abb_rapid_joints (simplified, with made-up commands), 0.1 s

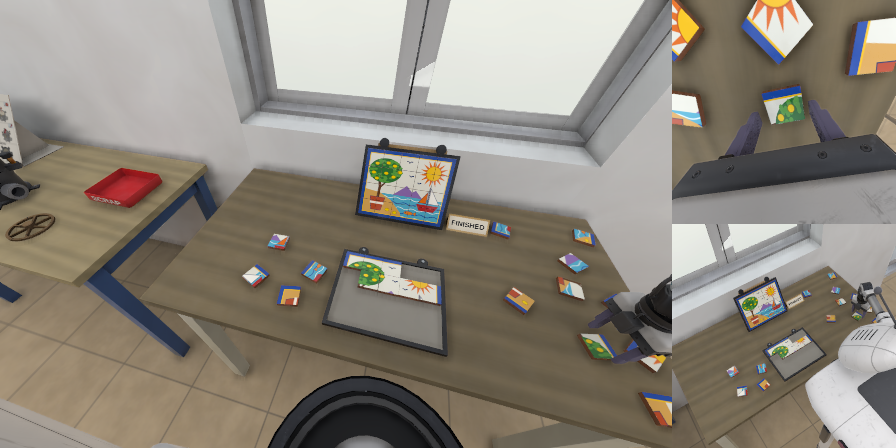R joints 87 82 -87 66 -98 89 56, 618 -515 38, 0 0 -100, -97 -23 0, 66. Torso joints 640. Base. Camera 248 21 634, 68 18 -71, 26 -97 0
MoveAbsJ [86.9,82.1,-87.4,66.1,-98.1,89.2,55.8], v10, fine, tool0;
g_MoveTo 65.9;
Set_torso [640.1];
Set_base [0.0,0.0,0.0];

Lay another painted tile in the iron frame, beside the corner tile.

MoveAbsJ [86.9,81.9,-87.6,66.1,-98.2,89.0,55.9], v10, fine, tool0;
Set_base [-0.2,-0.2,0.0];
